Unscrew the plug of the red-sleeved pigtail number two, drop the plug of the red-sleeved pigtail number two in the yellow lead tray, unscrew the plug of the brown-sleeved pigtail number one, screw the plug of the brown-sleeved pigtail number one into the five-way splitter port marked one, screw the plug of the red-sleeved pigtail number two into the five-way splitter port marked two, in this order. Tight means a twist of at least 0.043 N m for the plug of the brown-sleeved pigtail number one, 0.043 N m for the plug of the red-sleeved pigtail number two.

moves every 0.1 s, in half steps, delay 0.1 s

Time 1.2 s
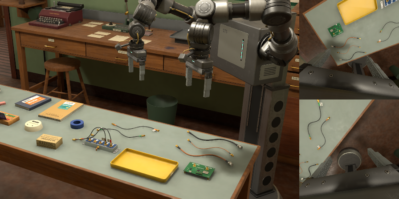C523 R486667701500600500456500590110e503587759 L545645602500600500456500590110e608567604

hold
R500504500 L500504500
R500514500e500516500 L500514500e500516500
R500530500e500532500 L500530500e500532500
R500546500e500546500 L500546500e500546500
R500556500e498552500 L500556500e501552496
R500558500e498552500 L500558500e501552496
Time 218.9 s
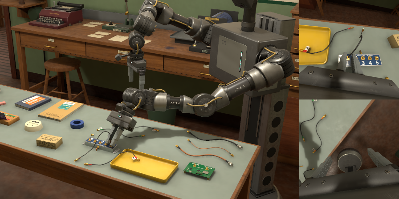C523 R486679701500600500456500590110e503601759 L463707608464573442415499553015e556673651

L502498500502492500500
L500500502500520498500
L497500504500544498500
L497502505500572500500
L496500507500590500500
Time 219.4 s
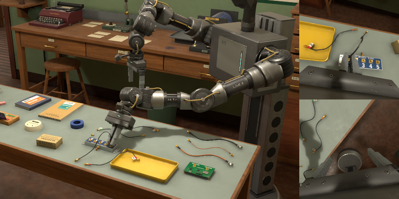C523 R486679701500600500456500590110e503601759 L463707608462573444417499556007e558677649

R500500500 L499498506498600502500
L499498504496598499500
L501498504494580501500
L502500502496560501500
L502500502496534501500
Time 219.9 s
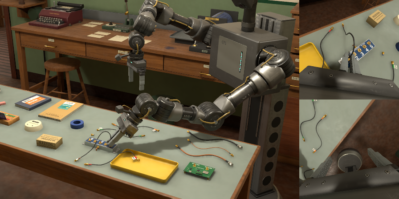C523 R486679700500600500456500590110e503601759 L462707609432573489483499599007e566690647

L502500500498516500500
R502500502
L502500500
hold
L502500500500500500510
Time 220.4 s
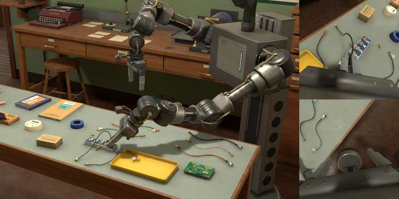C523 R486679701500600500456500590110e503601759 L462707609431573496494500600007e565689646

L502500500500498500508
L502498500500488500500
L500498498500472500500
L501500496500448500500
L501500496500424500500
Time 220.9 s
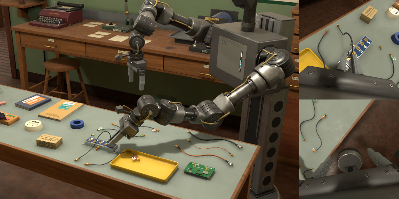C523 R487679701500600500456500590110e503601759 L462707609432573491486499599015e566691646

L500500500502408498500
L502502498502400498500
R500500500 L505500495500406500500
L505496495498422500500
L505496495498446500485
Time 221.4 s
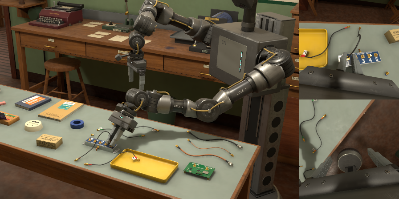C523 R486679701500600500456500590110e503601759 L463707608459573446420499559015e557676649

L504496499
L502498500500500500500
L500500502500526500500
L497500504500552500500
L496500507500578500500
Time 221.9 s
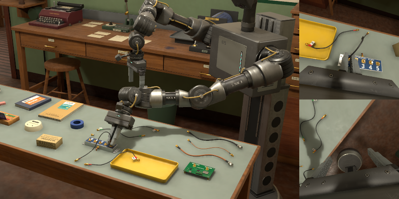C523 R486679700500600500456500590110e503601759 L463707608463573443416499554007e559678648

L496500507498596500500
R500500500 L499498506496602499500
L501498504496594499500
L501498504496574501500
L502498502496552501510
